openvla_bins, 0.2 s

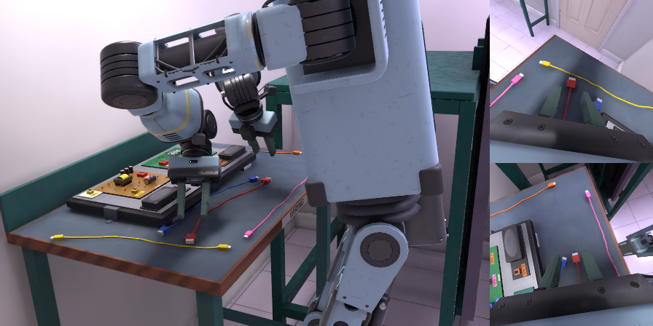R 50 -35 1305, 29 67 69, 85 14 -50, 38. L -111 104 1066, -1 90 -43, -100 2 8, 38. Base. Camera 1307, -4 -94 -32

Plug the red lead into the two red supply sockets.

128 128 128 128 128 128 88 128 136 124 128 128 128 89 128 128 128
